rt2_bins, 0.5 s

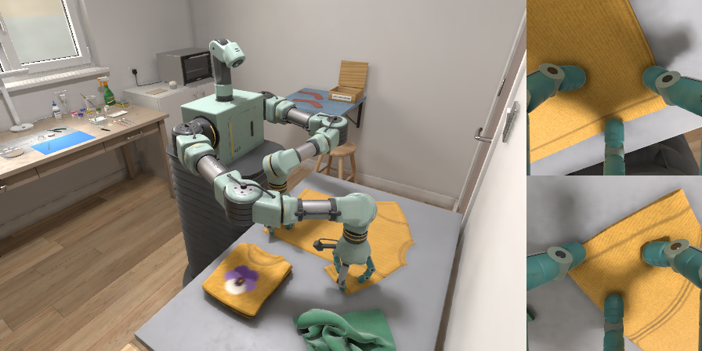R 624 -218 796, 0 0 -100, 0 100 0, 52, tips 0 -34 146, 30 17 146, -30 17 146. L 338 -132 796, 0 0 -100, 0 -100 0, 52, tips 0 34 146, 30 -17 146, -30 -17 146. Base. Camera 789 -846 1483, -50 71 -50, 82 57 -2

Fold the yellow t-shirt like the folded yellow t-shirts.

0 128 131 128 128 128 128 255 128 149 121 107 115 119 149 116 119 128 132 127 128 128 128 255 128 106 121 105 141 118 151 141 118 128 128 128
